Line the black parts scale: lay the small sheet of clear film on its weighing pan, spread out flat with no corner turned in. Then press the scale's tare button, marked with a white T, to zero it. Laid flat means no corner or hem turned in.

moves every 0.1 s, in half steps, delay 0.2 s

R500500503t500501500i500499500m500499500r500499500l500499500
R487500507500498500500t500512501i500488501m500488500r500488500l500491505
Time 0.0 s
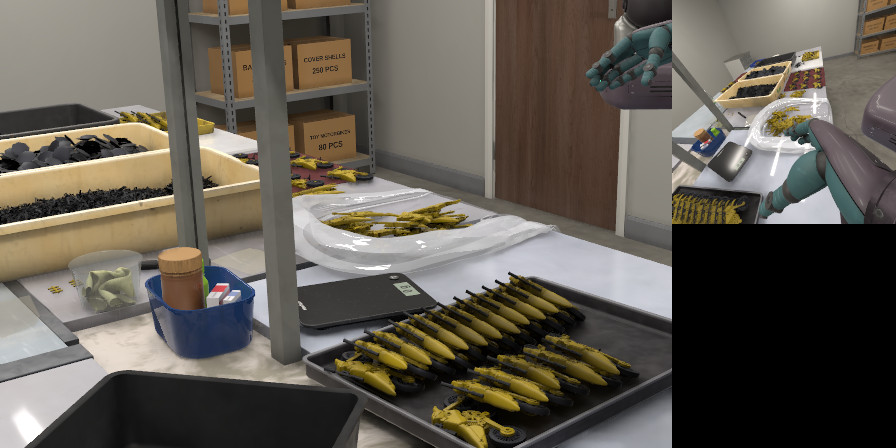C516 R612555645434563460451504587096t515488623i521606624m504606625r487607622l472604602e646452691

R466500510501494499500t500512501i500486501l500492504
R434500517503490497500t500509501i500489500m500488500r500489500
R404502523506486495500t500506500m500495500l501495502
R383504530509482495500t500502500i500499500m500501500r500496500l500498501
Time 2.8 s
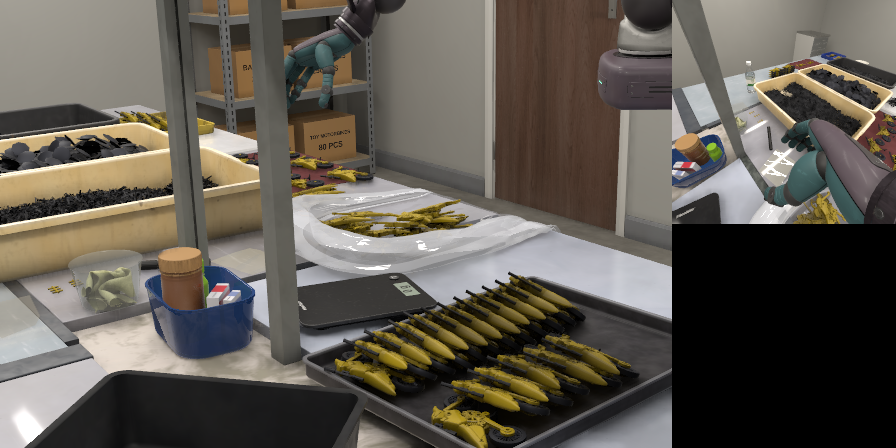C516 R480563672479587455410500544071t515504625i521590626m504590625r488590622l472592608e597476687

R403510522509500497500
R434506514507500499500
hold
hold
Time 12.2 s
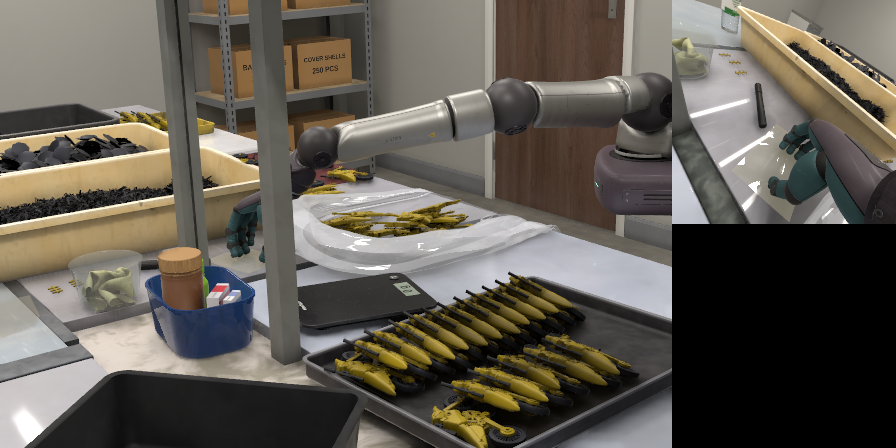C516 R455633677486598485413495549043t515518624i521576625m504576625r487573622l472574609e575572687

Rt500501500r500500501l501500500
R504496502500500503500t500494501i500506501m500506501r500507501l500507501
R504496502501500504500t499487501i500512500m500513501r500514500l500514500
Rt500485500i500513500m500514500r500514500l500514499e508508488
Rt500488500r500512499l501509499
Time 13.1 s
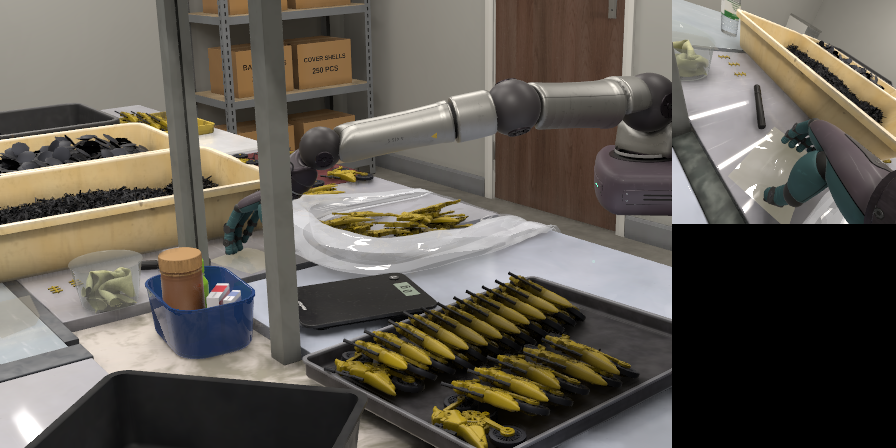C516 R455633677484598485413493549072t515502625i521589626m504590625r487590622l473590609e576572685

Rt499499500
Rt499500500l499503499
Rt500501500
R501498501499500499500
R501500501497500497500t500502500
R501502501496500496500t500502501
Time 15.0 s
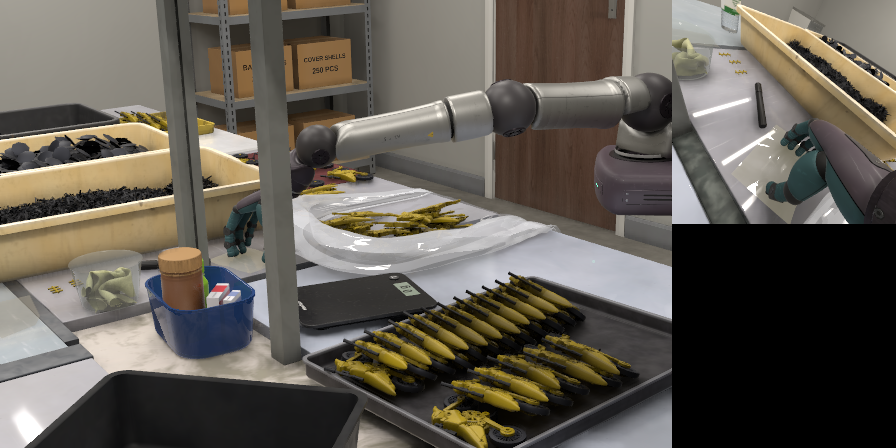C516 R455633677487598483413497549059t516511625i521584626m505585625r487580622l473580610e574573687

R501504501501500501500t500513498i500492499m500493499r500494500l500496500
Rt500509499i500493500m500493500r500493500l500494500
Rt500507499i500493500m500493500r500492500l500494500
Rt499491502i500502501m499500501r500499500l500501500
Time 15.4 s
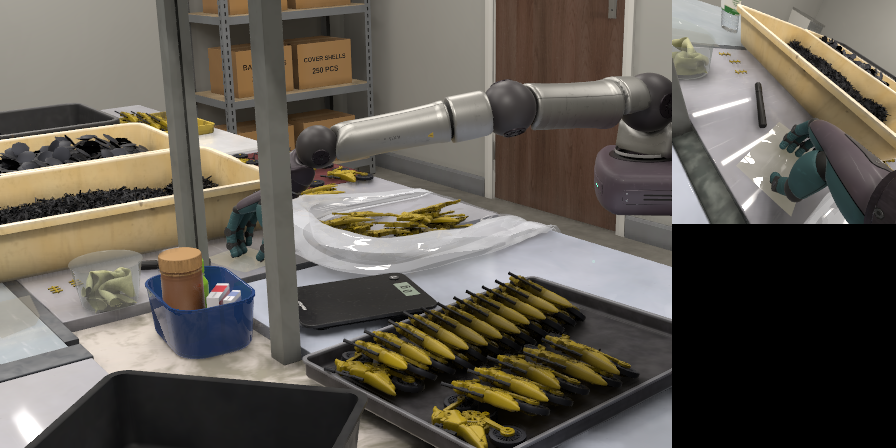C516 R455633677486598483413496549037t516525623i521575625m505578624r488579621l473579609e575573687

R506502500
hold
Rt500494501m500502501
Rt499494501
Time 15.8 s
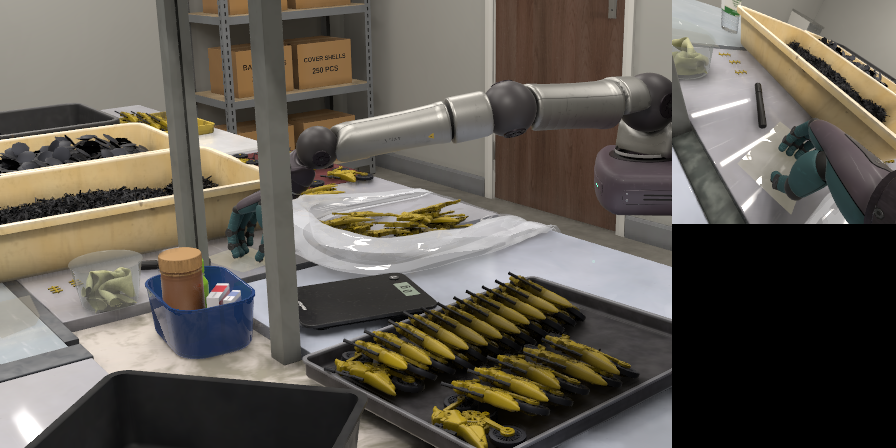C516 R455633677486598484413496549034t515524624i521573626m504573625r488575621l473576609e575573687

R501498501t499494500
Rt499494500m500502501
Rt499494500
Rt500497500
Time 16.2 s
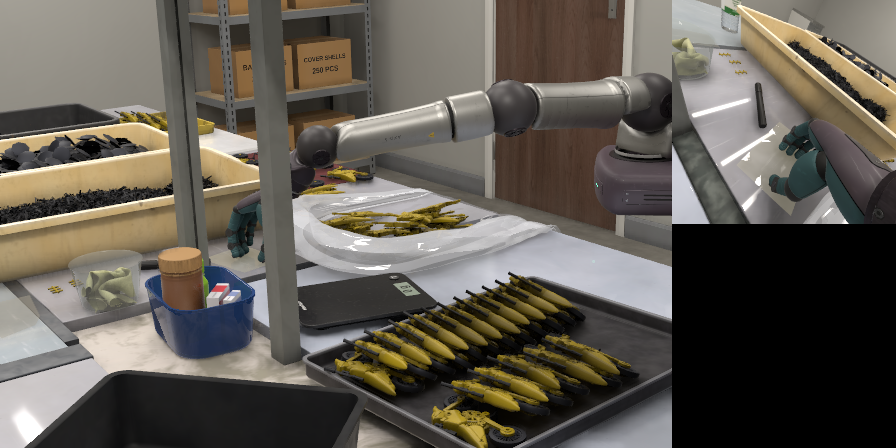C516 R455633677486598484413496549040t515519624i521574626m504574625r488575621l473577609e575573687

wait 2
R504500502501500504500t500488500i500512500m500514500r500511500l500511500
R506500500503500506500t500480499i500517500m500520500r500517500l500514499
Rt500480499m500523499
Rt500484498m500507499r500507500
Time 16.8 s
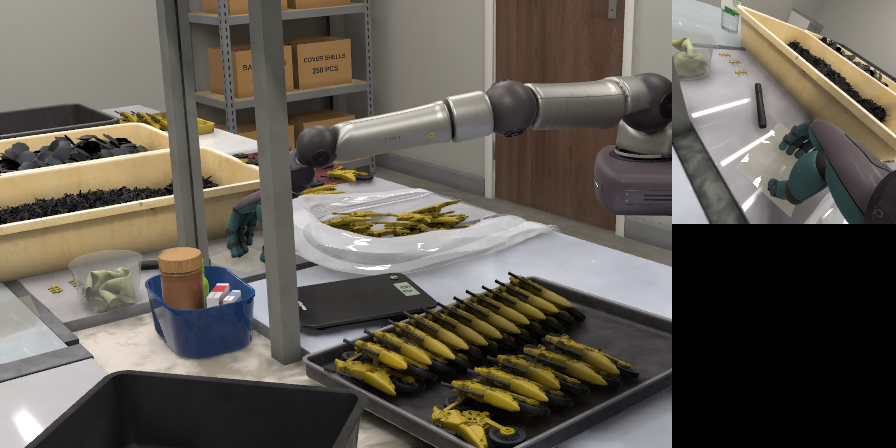C516 R455633677486598484413496549049t515513624i521578626m504578626r488578621l472581609e575573687

Rm500498500
R504500499t500496499
Rt499500500
Rt499503500m500499500
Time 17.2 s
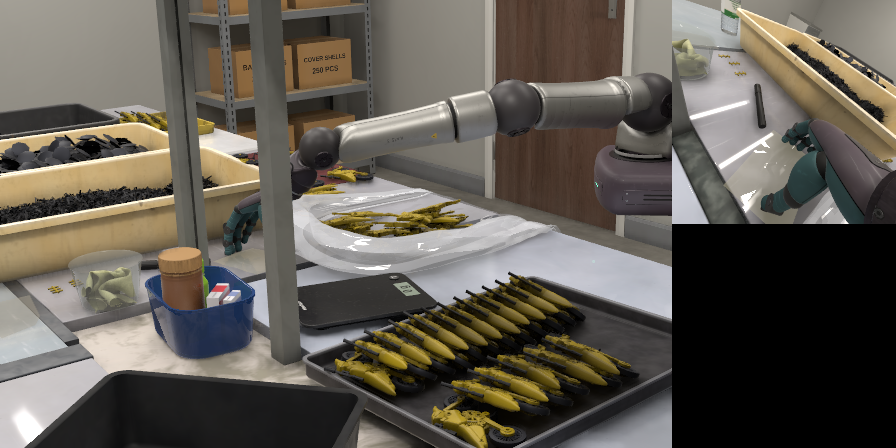C516 R455633677484598485413494549085t515493623i521591626m504595625r487592622l472591608e576572685

R504498499500500500500t499504501
Rt500505501
Rt500507501
R503498500t500507501
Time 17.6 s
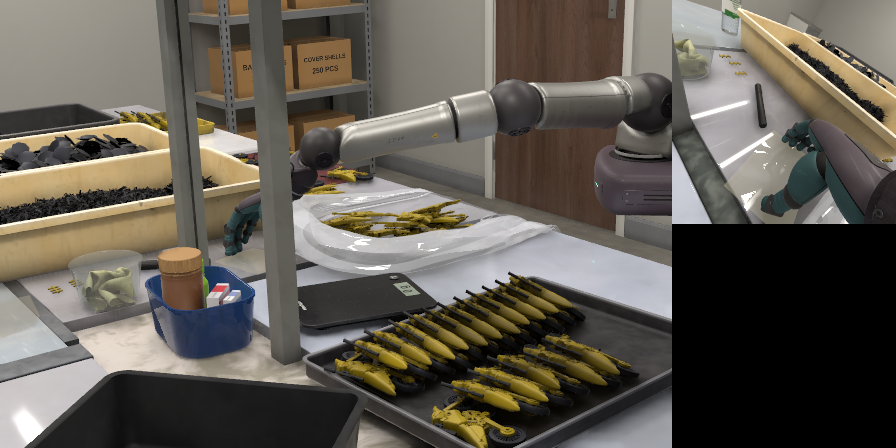C516 R455633677484598485413494549083t515494623i521591626m504592625r487592622l472591608e576572685

Rt500507501
R503500500500500500500
R503500500497500497500t500505500
R501502501497500494500t500505500
R501504501497500494500
R501508504497500497500
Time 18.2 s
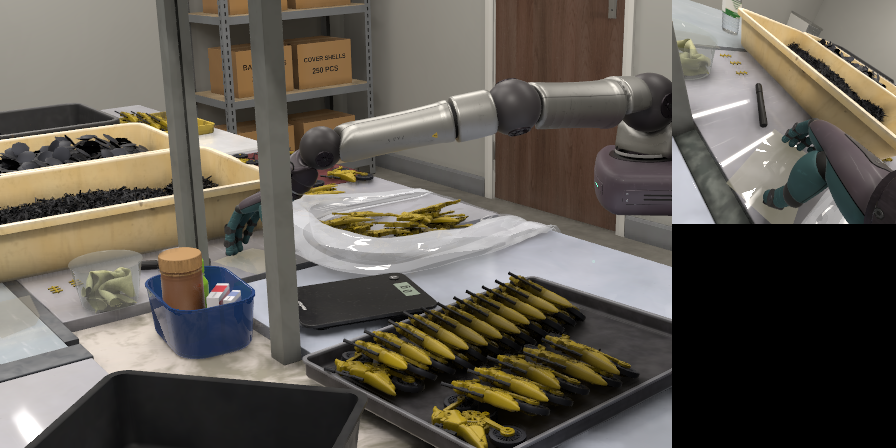C516 R456633676485598484413495549076t515501624i521591626m504592625r487592622l472591608e576572685

R503508503497500497500t499500500
Rt500498500
Rt499497500
Rt500498500
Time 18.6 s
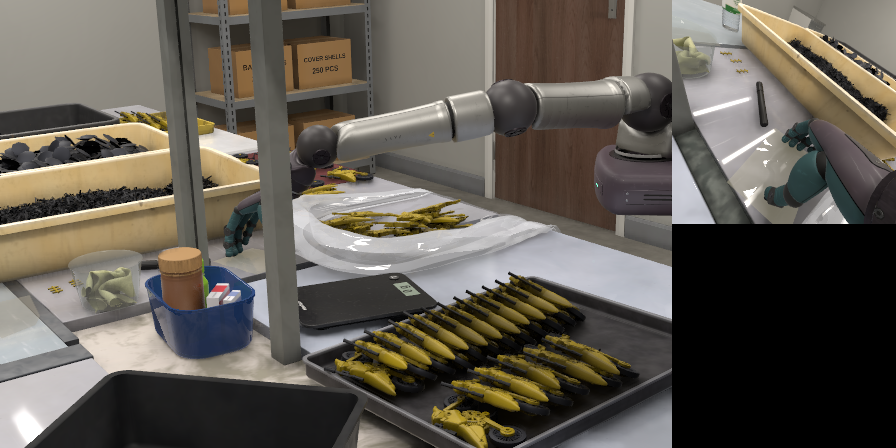C516 R455633676487598483413497549072t515505624i521591626m504592625r488592622l472591608e575573687

hold
Rm499501501
R504508502499500499500t500511500i500490500m500489501r500488500l500491501
hold
R504510502t500502500i500502500m500497501r500495500l500497501
R504510499499500499500t501513499i500496500m499494500r500497500l500499500
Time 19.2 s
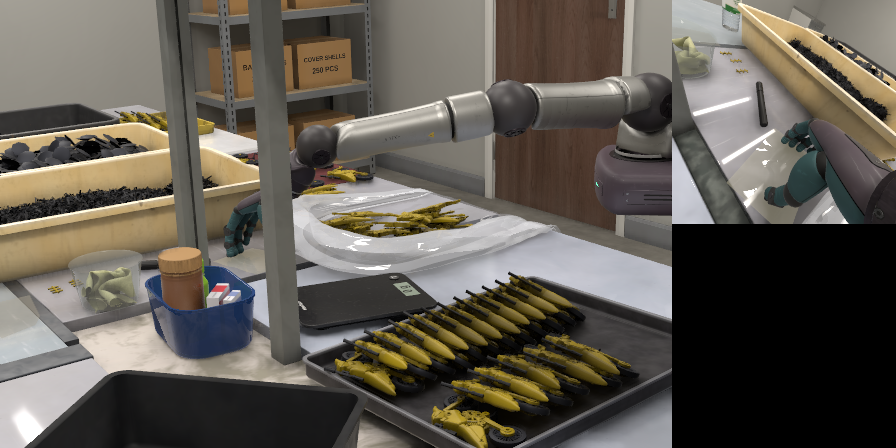C516 R455633677487598483413497549065t515507624i521586626m505589625r488586622l472585609e574573687

Rt502527496i500487499m499490499l500498500
Rt502536491i500480497m500487498r500497500
R506510500499500499500t502527492i500483496m500485498r500492500l500494500
Rt500509497i500490498m500489499r500488500l500490500
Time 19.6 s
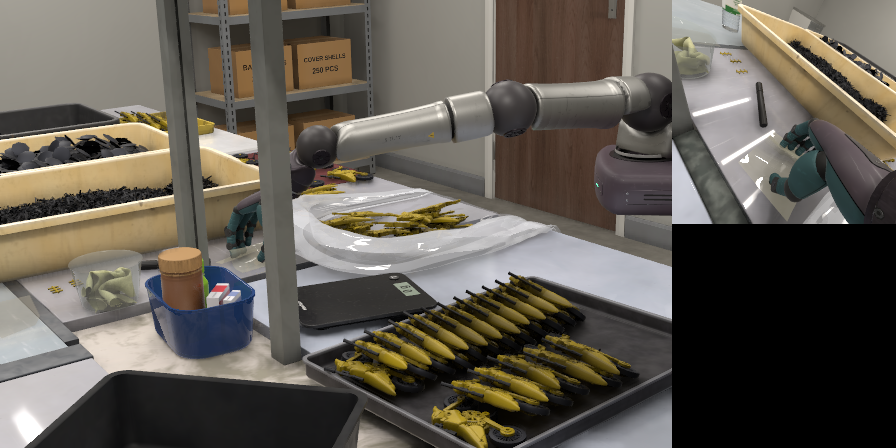C516 R455633677487598484413497549035t516529622i521575625m504581624r488582621l472582609e575573687

Rt498470507i500513502m500506502r500498501l500502500
hold
Ri500513502
Rm500505501r499502500
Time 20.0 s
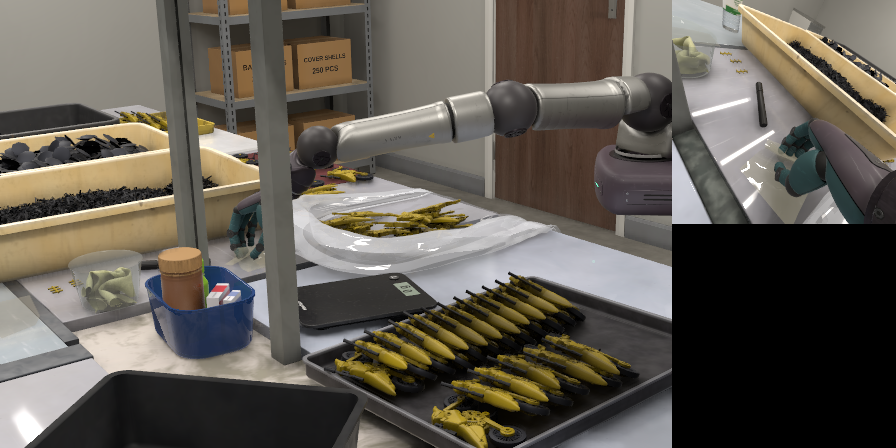C516 R455633677487598484413496549029t516529623i521572625m504574624r488578621l472578609e575573687

R501498501500500500500t499493500m500504501r499502500
Rt499494500
Rt499494501m499504501r499502501
Rm499504501r500501500
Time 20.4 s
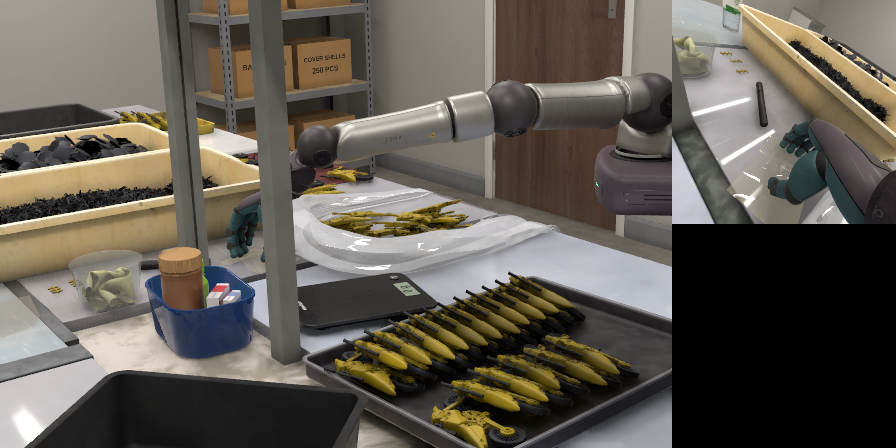C516 R455633677487598484413496549049t515515624i521580626m504579625r487580621l472582609e575573687

Rr501500500
Rt499500500i500497500m500499500r501497500l500497500
R504504502t500511500i500488500m500488500r500488500l500488500
R504508502499500501500t500512500r500488500
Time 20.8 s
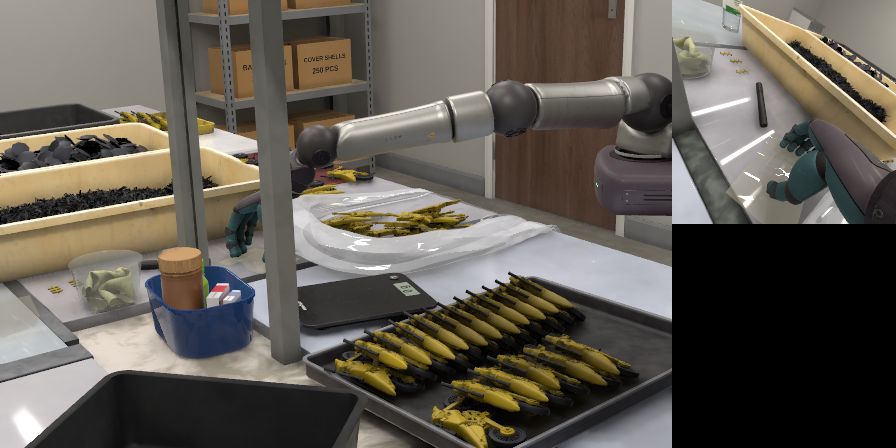C516 R455633677487598484413496549054t515512625i521580626m504582626r487581622l472582609e575573687

R504510502t500512500i500494500m500489500r500494500l500495500
Rt500505500i500498500r500497500l500498500
Rt500503499i500497500m500499500r500495500l500496500
Rt501514497i500490498m500496499r500492500l500492500
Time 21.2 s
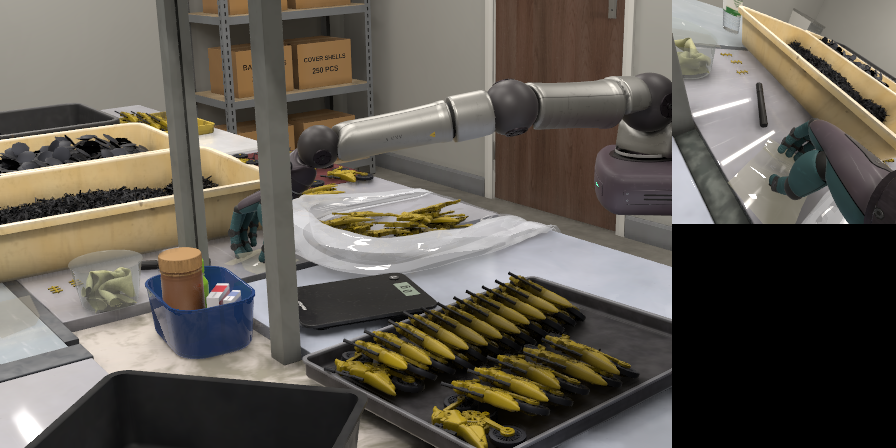C516 R455633677486598484413496549033t515522625i521569626m504570625r487570622l472571609e575572686

Rt502522493i500487496m500494498
R504508502500502503500t501516496i500491498r500494500
Rt500504499i500497500m500497500r500495500l501497500
Rt499495502i500501501r500495500
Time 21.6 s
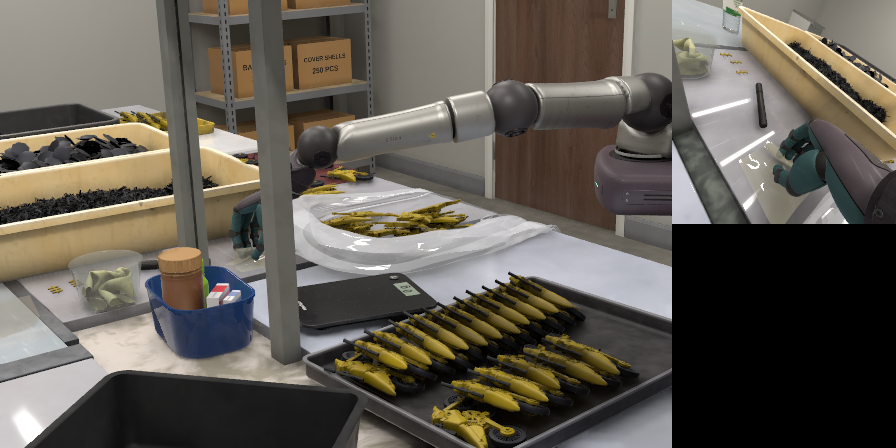C516 R455633677486598484413495549007t517538621i521557623m504564624r488564622l472564609e575573686

Rt499493503i500502501r500495500l500497500
Rt499494502r500495500l500497500
Rt500496502i500501501
Rt500497501m500500501l500498500
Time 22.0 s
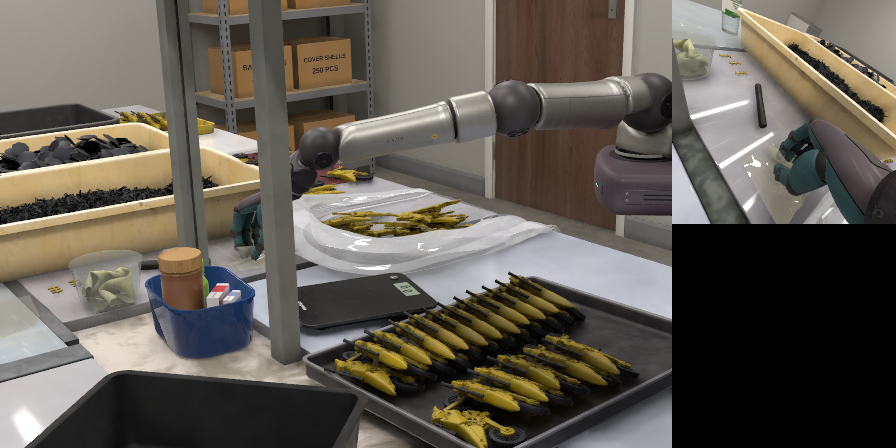C516 R455633677484598485413494549010t516535623i521558624m504563624r488560621l472560609e576572685

Rr500498500
Rm500499500r500497500l500499500
Rl500499500
R504508499499500499500
hold
Rt500499500
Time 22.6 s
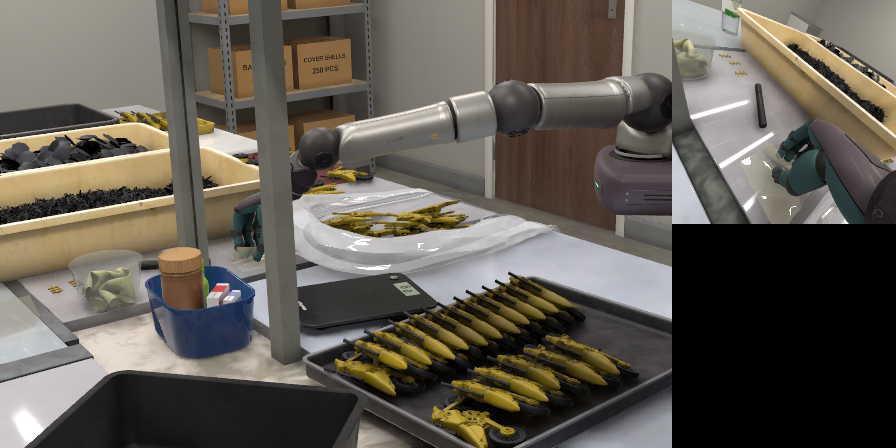C516 R455633677485598485413494549014t515532624i521558625m504562625r488556621l472557609e576572685

R504504499t500502500i500499500
R504502499
R504500499499500501500i500499500
Rt500502500i500499500m500498501l500499500
Ri500498500r500499501
Rt500502500m500498500
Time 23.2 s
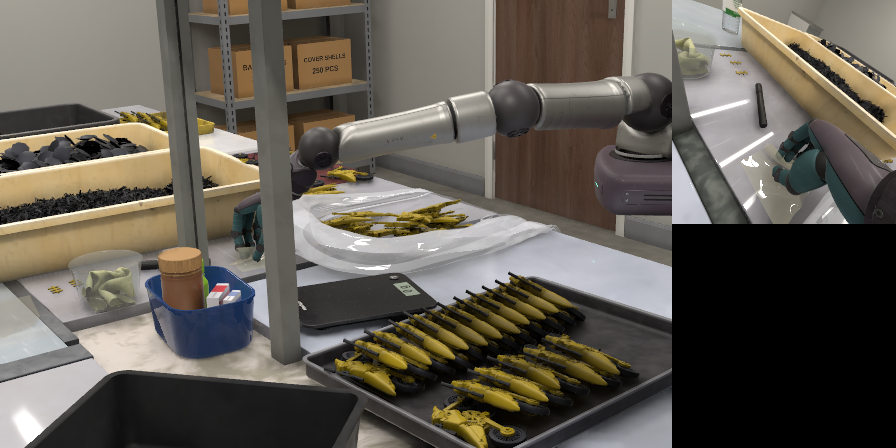C516 R455633677485598485413494549011t515533624i521557625m504562625r488555621l472557609e576573685

Ri500498500m500498500r500498500l500499500
Rt500502500i500498500m500498500l500498500
Rr500498500
Rt500502500i500498500m500498500r500498500l500498500
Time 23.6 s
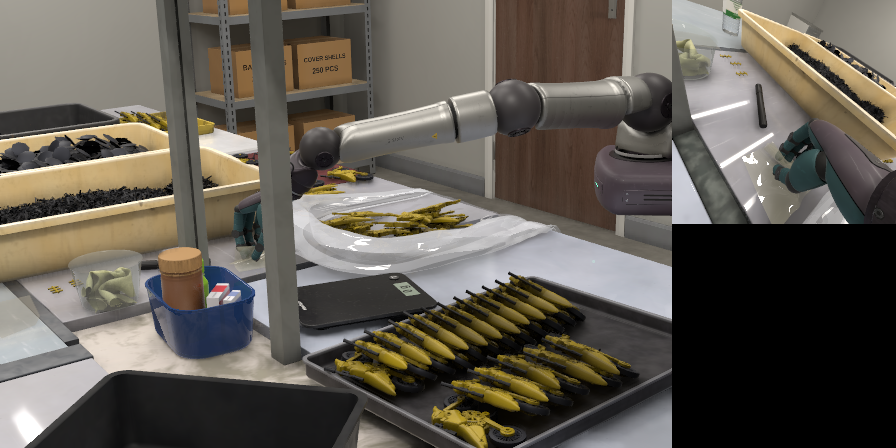C516 R455633677484598485413494549007t516535624i521555625m504559625r488554622l472556609e576572685

R503498500r500498500
R503496500t500502500i500498500m500498500r500498500l500498500
R503492500r500498500
R503488500r500498500l501498500
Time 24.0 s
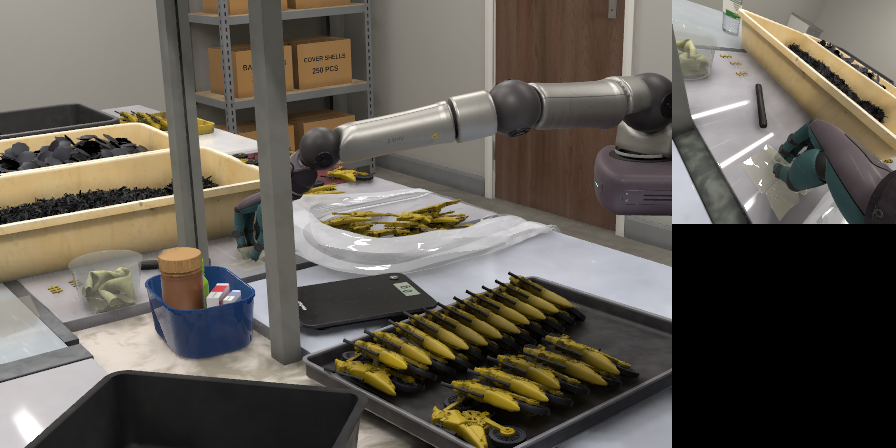C516 R455633677484598485413494549003t516537624i521553625m504557625r488552621l472554609e576572685

R504480502m500499500r500498500
R504472502t499500500
R504466502m500499500l500499500
R501462501
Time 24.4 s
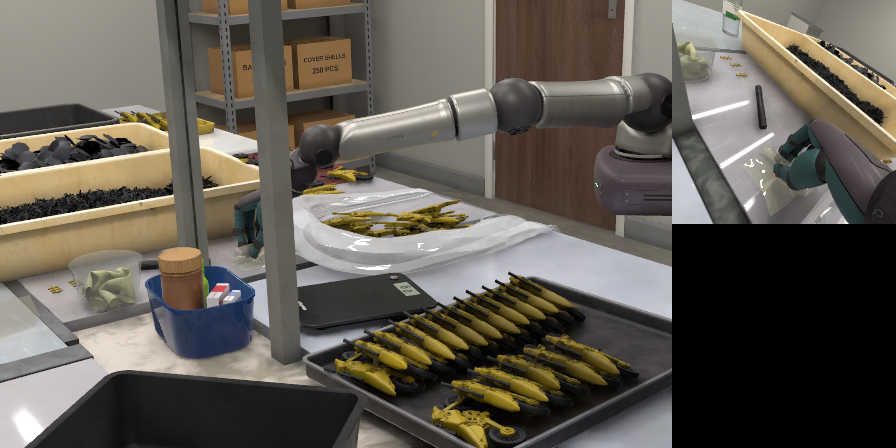C516 R455631677484598485413494549001t516538624i521552625m504556625r488549622l473551609e576571685

R501466501r500499500
hold
R503488503
hold
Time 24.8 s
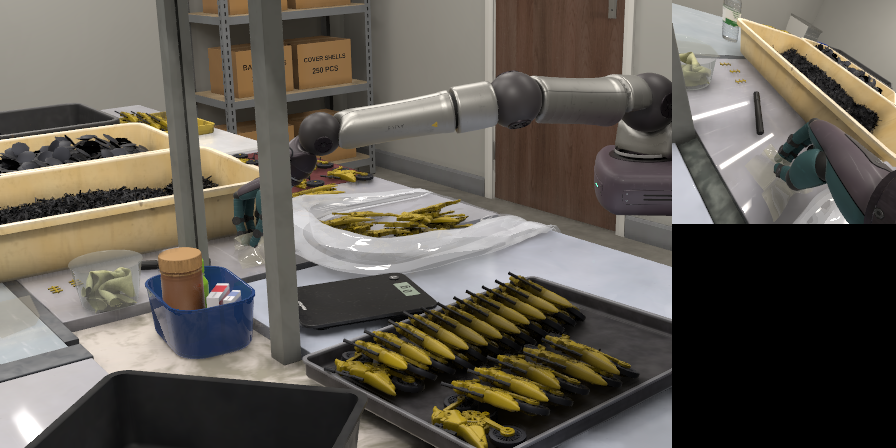C516 R455626677484598484413494549001t515538624i521552625m504555625r488549622l472551609e577569685

hold
Rt500499500
hold
hold
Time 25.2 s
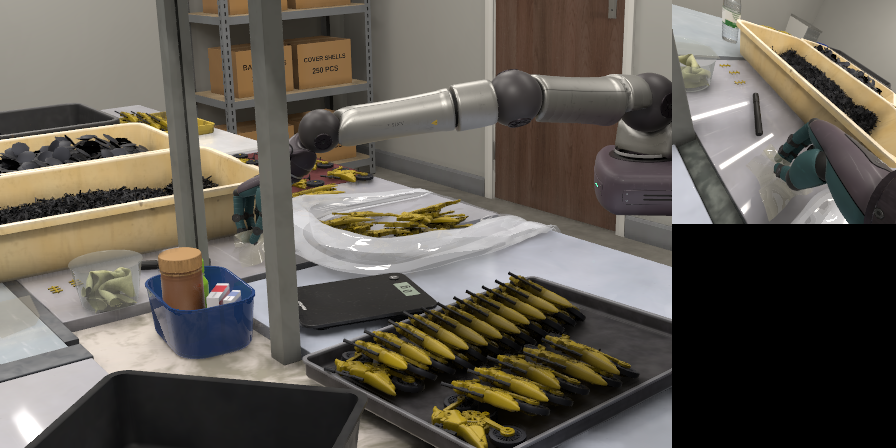C516 R455625677484598484413494549001t515538624i521552625m504555625r488548622l472551609e577568685

hold
hold
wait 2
R506478497494500503500
R512454492487500507500
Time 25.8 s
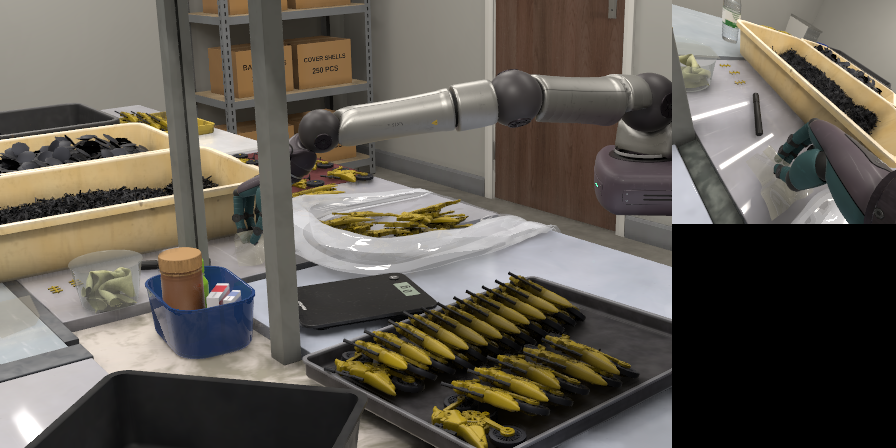C516 R455625677484598484413494549002t515537624i521552625m504555625r488548622l472551609e577568685

R521422481478500512500
R531402469471502516500
R544398451468502519500
R556408431470504517500
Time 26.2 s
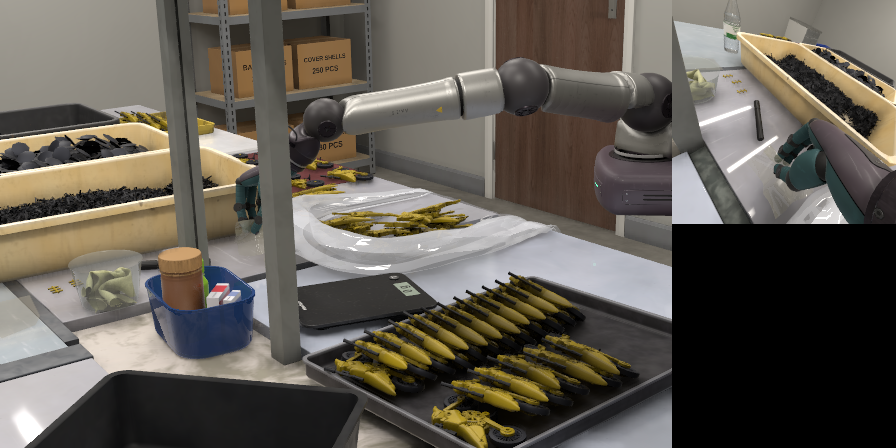C516 R457618675481595477413494550002t515537624i521552625m504555625r488548622l472551609e579562683

R567430413474506516500
R575454401480506513500
R579474394483508511500
R581488390486508508500
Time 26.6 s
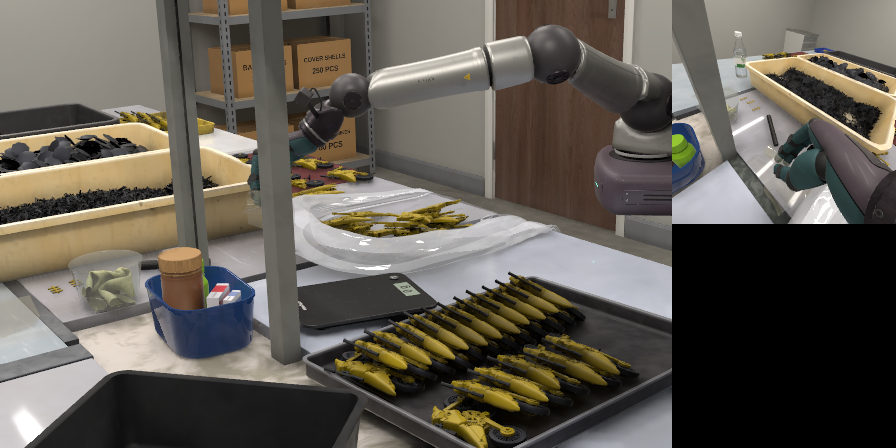C516 R465604663471588462415494553002t515537624i521552625m504555625r488548622l472551609e591548675

R581496387493508504500
R581504387500508500500
R579510386506510495500
R578514387512512492500
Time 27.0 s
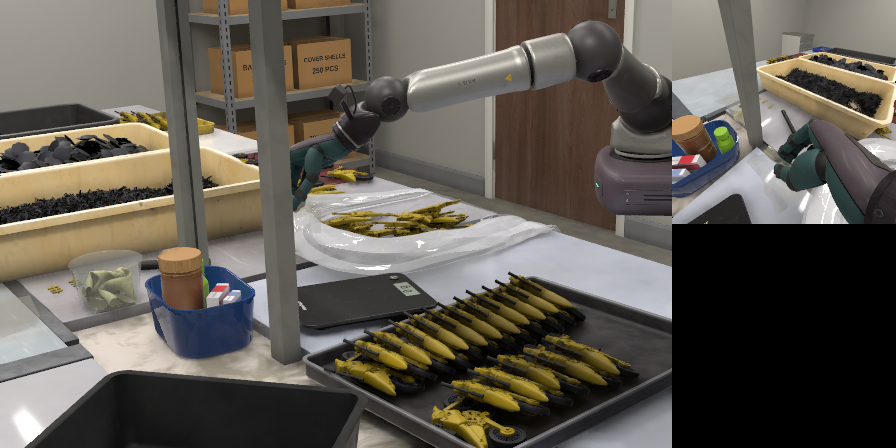C516 R478602644466584458418495556002t515537624i521552625m504555625r488548622l472551609e605546664

R577524385515512489500
R575536390517512487500
R566552401525510483500
R554562414529506478500
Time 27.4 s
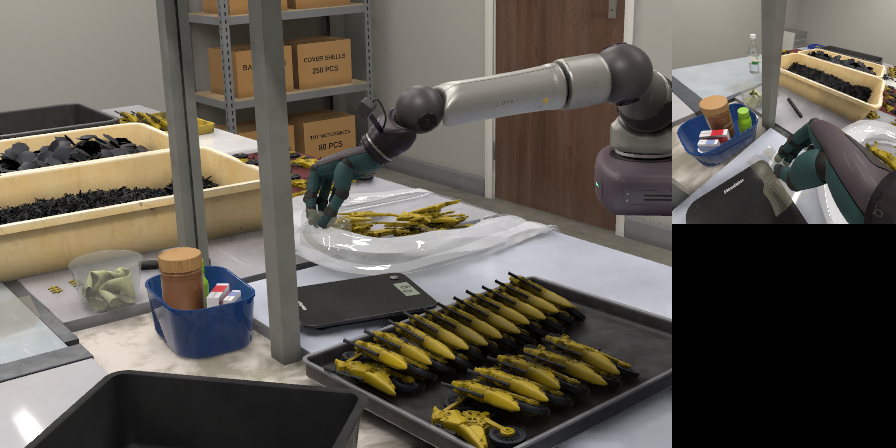C516 R490605626467588465421495561002t515537624i521552625m504555625r488548622l472551609e615555654

R539564439529504478500e446574515
R526556460523502481500
R515538481
hold
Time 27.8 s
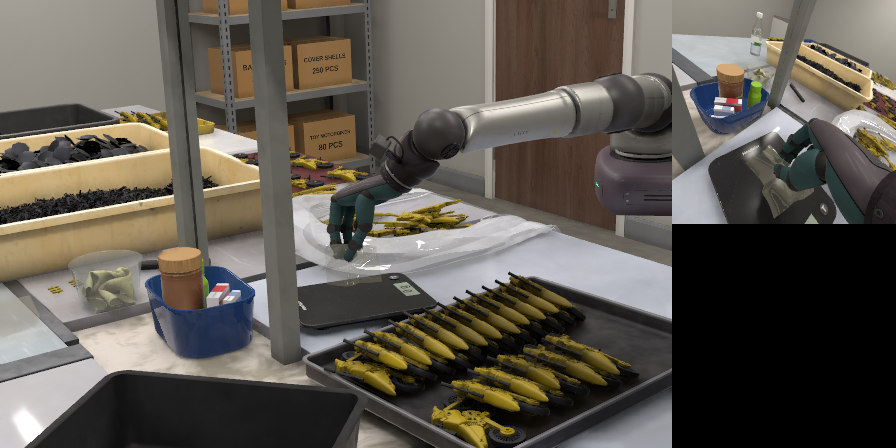C516 R499615613476595480423494564002t515537624i521552625m504555625r488548622l472551609e612566653

hold
hold
hold
R494510503
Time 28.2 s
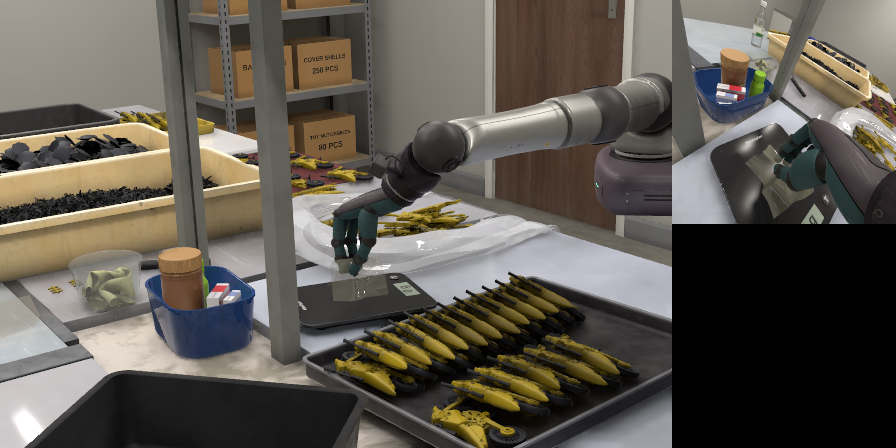C516 R500619611480597485423494564002t515537624i521552625m504555625r488548622l472551609e607571655

R487524504
R481536506
R479538506
R483534508
R484528509
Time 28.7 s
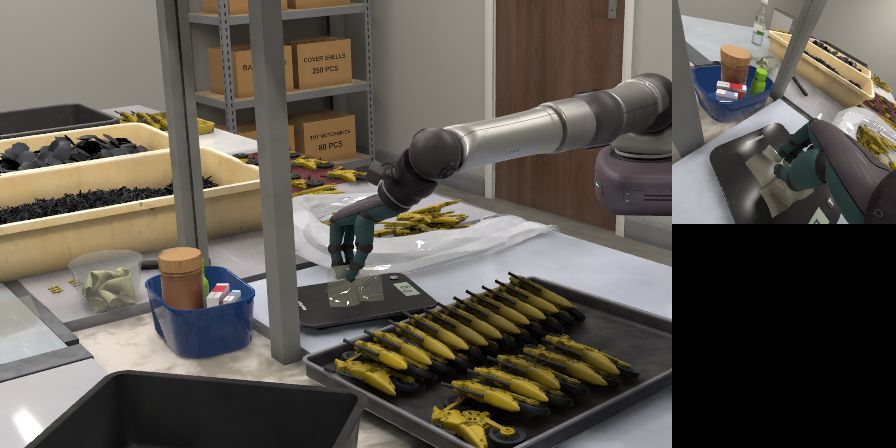C516 R498622612480597485423494564002t515537624i521552625m504555625r488548622l472551609e604573656

R490520510
R493516510
hold
R500504506
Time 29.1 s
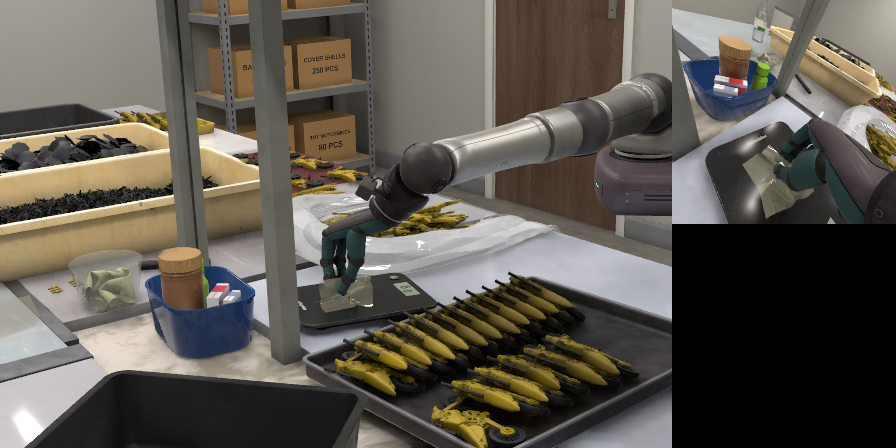C516 R495627612480597485423494564002t515537624i521552625m504555625r488548622l472551609e600577659

hold
hold
hold
hold
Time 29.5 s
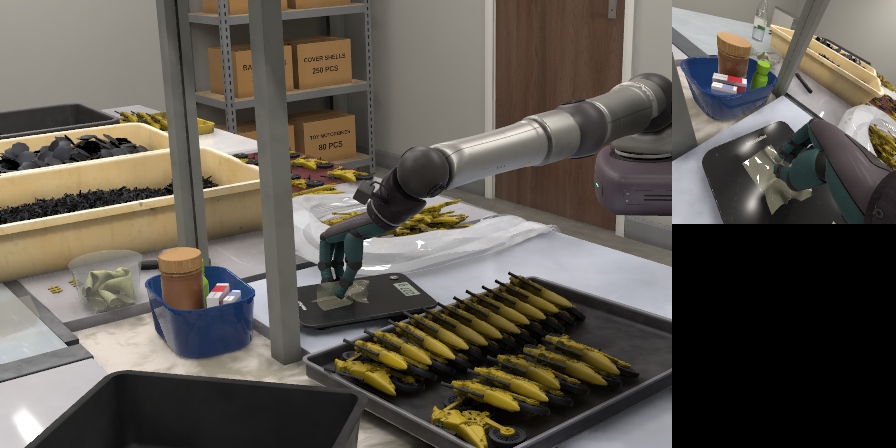C516 R494628613480597484423494563002t515537624i521552625m504555625r488547621l472551609e599578659

R503500503500500500500
Rt500499500i500501500m500501500r499503501l500501500
R503502503501500501500t500490501i501512502m500511502r498513503l497511503
Rt500476501i500522502m500524502r498529503l497529502
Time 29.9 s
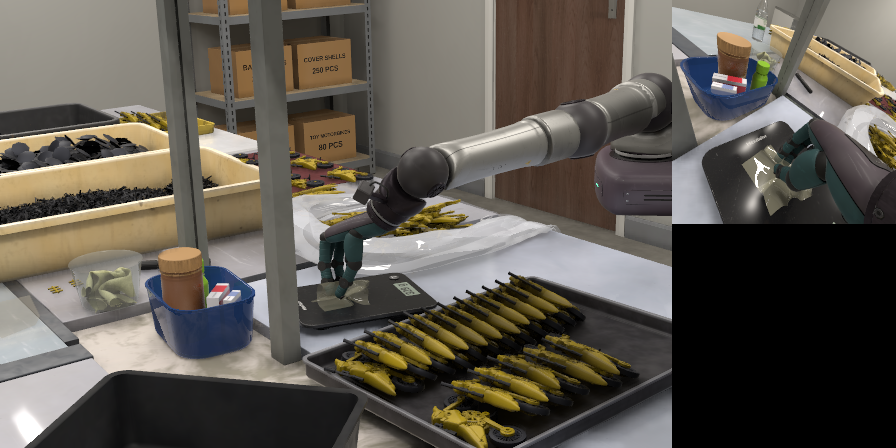C516 R494628613480597485423494563001t515537624i521552625m504555625r488547621l472551609e599578660

Rt500471500i500530500m500526501r499536502l499532500
R504504504t500478499i500523499m500520499r500531500l501523498
Rt500488499i500515498m500514498r500521499l502512497
Rt499491499m500507499r501513498l503507498
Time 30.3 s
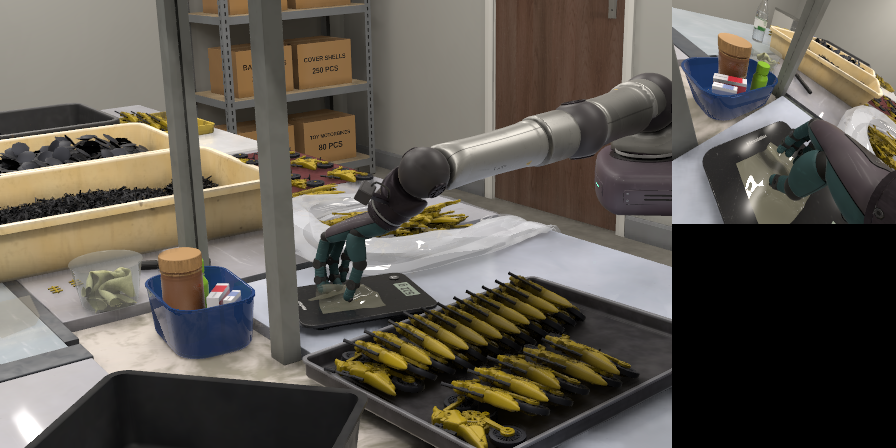C516 R495628613479597485423493563044t515516625i521574627m504576627r487569623l469577612e599578660

Rt499491500r501504499
R506504500t498491499i500501500r501500500
hold
R507504502500500500500
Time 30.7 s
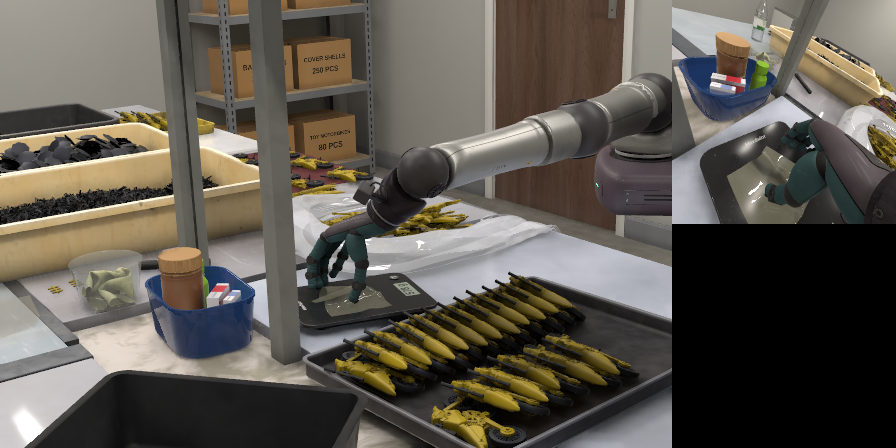C516 R494628614479597485423493563067t516507624i521589625m504589625r488592621l473589609e599578659

Rt498495500r500499500
R507502502499500499500
Rt497496500
hold
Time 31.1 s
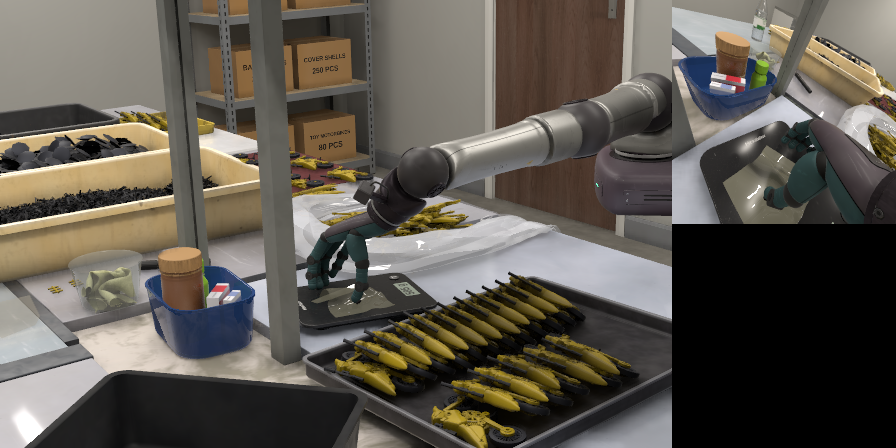C516 R495628614480597485423494564070t516504624i521589625m504589625r488590622l473590609e600577659

Rt497498500
R507502502499500499500
Rt497499500
hold
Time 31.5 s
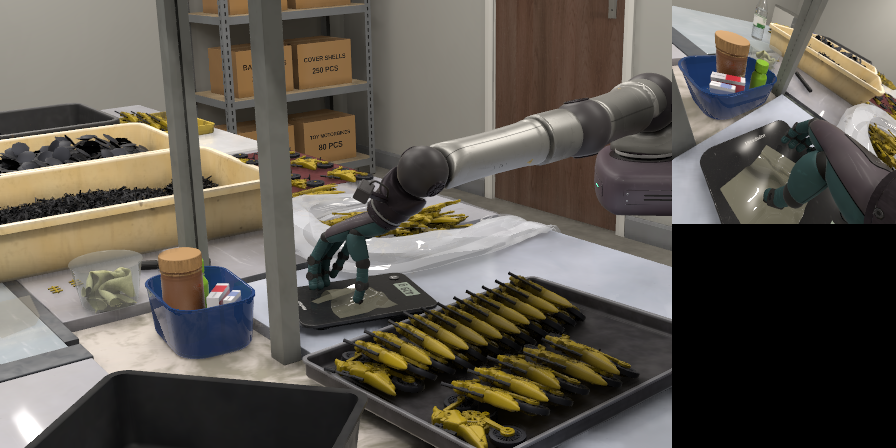C516 R495629614480597484423495564072t515502624i521589625m504589625r488589621l473590609e600577659

R506502503t498500500
Rt499502500i500498500m500499500r500494500l499496500
Rt500505500i500497500l499495500
R506502503500498497500
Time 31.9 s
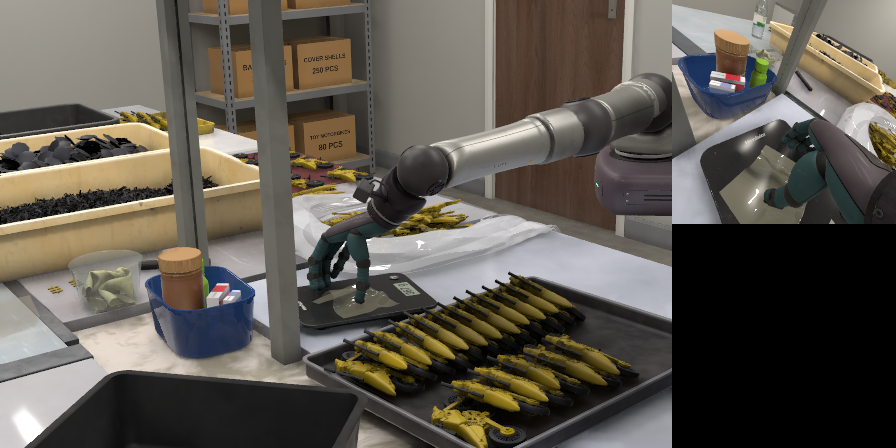C516 R495629614481597483423496564072t515502624i521589625m504589625r488589621l473590609e601577658

Rt500505500i500498500m500498500r499496500l500498499
R506502503499500499500i500498500r499496500
Ri500498500m500497500r499496500l500498500
R504502502i500498500r500496500l500498500
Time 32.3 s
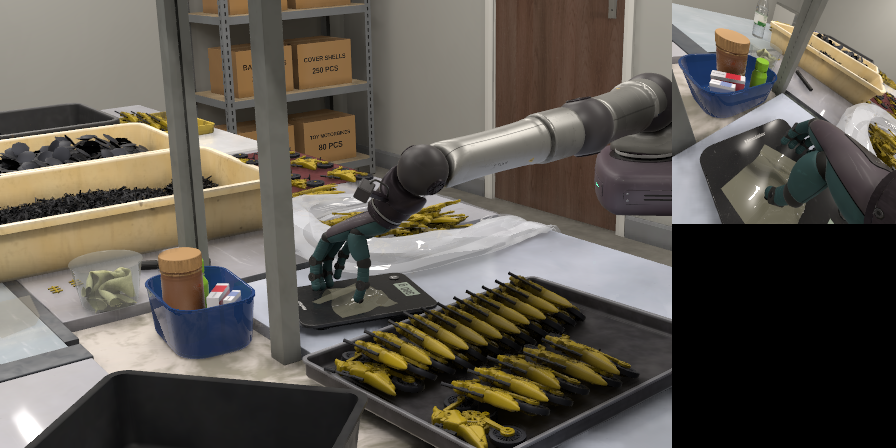C516 R495629614482597483423496563066t515506624i521586625m504588625r488585621l472584609e601576658

Rt500497500i500504500m500502500r500505500l500508499
Rm500504500r500506500
Rr500507500
Rm500503500r500507500
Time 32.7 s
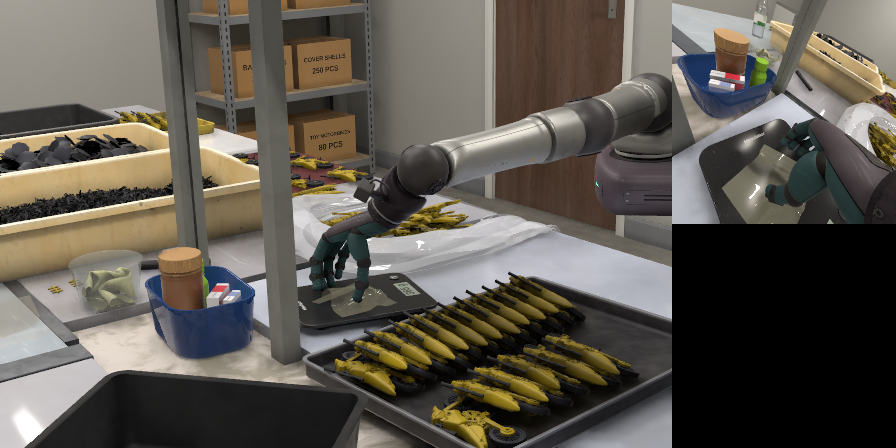C516 R495629614482597483423496563063t515507624i521585625m504586625r488583621l472585609e601576658

R503500503t500508500i500492500m500493500r500493501l500492501
R503494503t500513500i500487500m500488500r500488500l500486501
R504490502500498500500i500488500m500488500l500492500
R507490496500494500500t500502500i500499500m500500501r500493500l500496500
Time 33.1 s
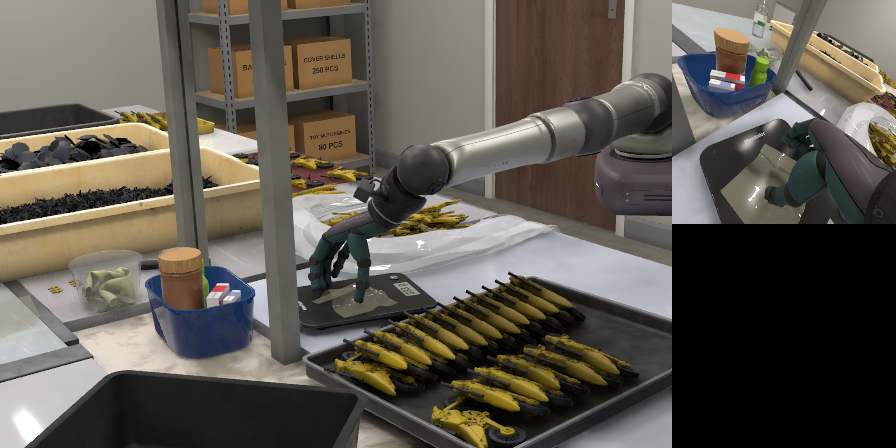C516 R495629614482597483423497563066t515507624i521587625m504588625r488589621l472589609e601576658

R510490493501488501500t500503500i500499500m500501500r500496500l500498500
R513492488501484501500t500503500i500498500m500499500
R516494488501482501500t500501500i500499500m500498500
R515496489500484503500t500503500i500497500m500497500
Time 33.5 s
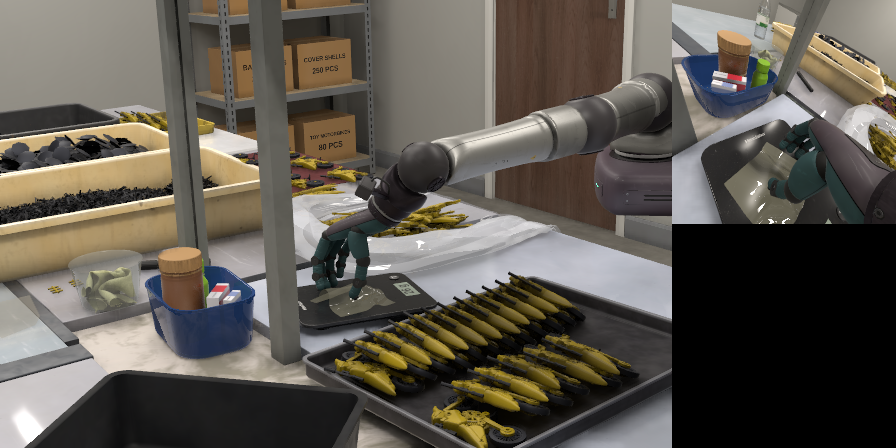C516 R496628613482597483421496561048t515516624i521578625m504580626r488577621l472579609e603575657

R513498491499486501500t500502500i500499500m500499500
R510500493500488500500t500504500i500498500
R507502496500492500500t500499500i500501500m500498500
R504504499
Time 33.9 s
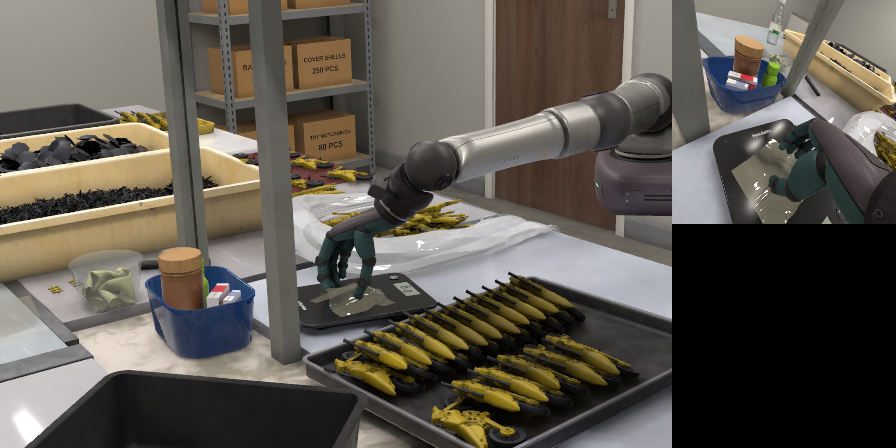C516 R498627611483597482416495554041t515520624i521574625m504577625r488575621l472577609e608573654

R503506500i500501500
R503508500
R501508501
hold
